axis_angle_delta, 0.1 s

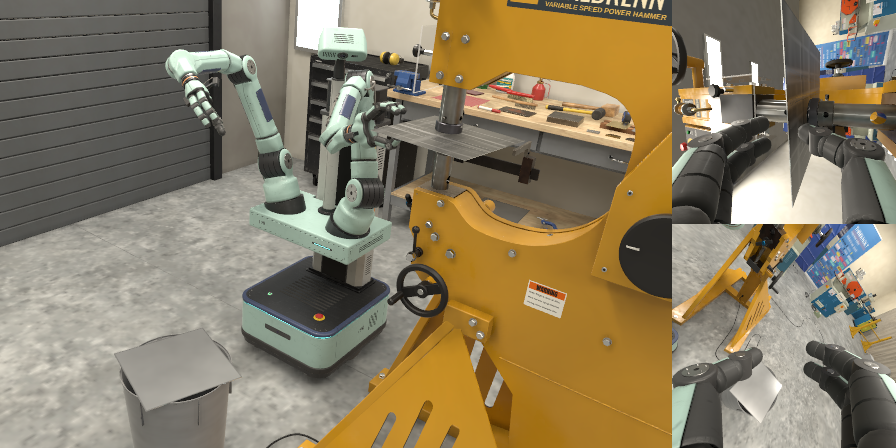R 557 -59 1100, 22 82 -52, 76 19 62, 55, tips 0 -40 176, 15 38 178, -15 38 178. L 341 488 1191, 12 90 42, 6 42 -91, 36, tips 0 30 177, 15 -28 178, -15 -28 178. Camera 1869 1319 1635, -76 -51 -42, -58 81 8

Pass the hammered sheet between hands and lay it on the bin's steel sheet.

right position: 0.0 0.0 0.0; gripper: 5.6; thumb: 0.0 0.0 0.0; index: 0.0 0.0 0.0; middle: 0.0 0.0 0.0
left position: 0.7 4.0 0.0; rotation: 0.53 0.61 -0.60 0.1; gripper: 2.7; thumb: 0.0 -0.5 0.0; index: 0.0 0.5 0.0; middle: 0.0 0.5 0.0
